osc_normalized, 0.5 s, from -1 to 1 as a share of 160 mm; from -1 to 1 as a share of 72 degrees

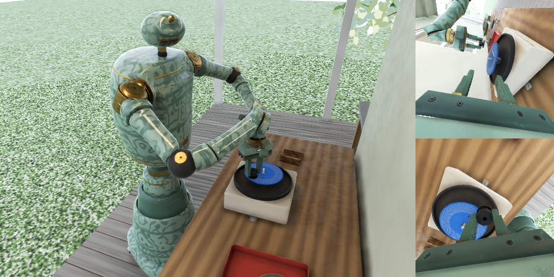R 505 -155 190, 0 1 -100, -72 -70 0, 32. L 468 117 182, 30 -95 -12, -3 11 -99, 48. Base. Camera 682 -1038 837, -33 80 -50, 93 37 0

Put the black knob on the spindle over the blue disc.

[0.141, 0.502, -0.003, -0.003, -0.001, 0.268, 1.00, 0.000, 0.000, 0.000, 0.000, 0.000, 0.000, 0.12, 0.000, 0.000, 0.000]
